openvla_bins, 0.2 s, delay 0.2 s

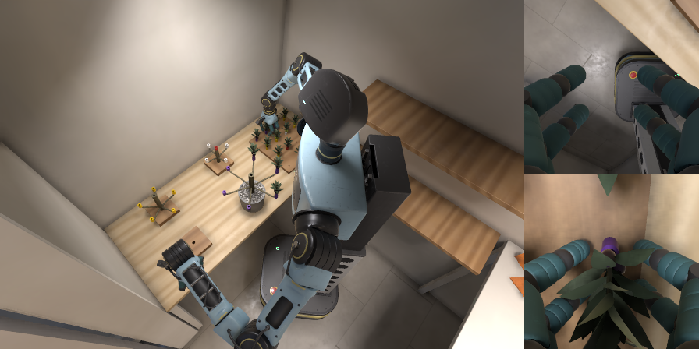R 35 -245 1571, -1 55 83, -71 -59 38, 32, tips 19 -24 131, 19 24 131, -19 25 131, -19 -24 131. L -233 346 977, -1 56 83, 11 -83 55, 39, tips 19 27 131, 19 -28 131, -19 -28 131, -19 28 131. Base. Camera 1201, 1 -56 -83

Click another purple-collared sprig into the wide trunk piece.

128 128 128 128 128 128 42 128 130 128 128 126 128 128 126 128 128 130 128 128 128 128 128 128 128 89 128 128 128 128 128 128 128 128 128 128 128 128 128 128 128
